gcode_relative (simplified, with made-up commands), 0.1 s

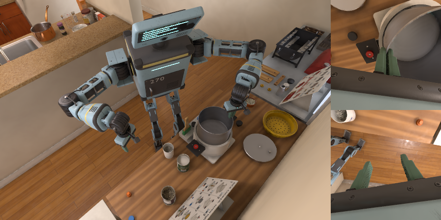R 441 -323 310, 0 0 -100, 71 -70 0, 62. L 456 277 261, -1 -3 -100, -12 -99 3, 3. Base. Camera 982 -256 1209, -60 16 -79, 34 94 -7

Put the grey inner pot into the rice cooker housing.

T2 G91 G1 X0.1 Y-0.1 Z-13.2 A0.0 B0.0 C0.0 S0.3
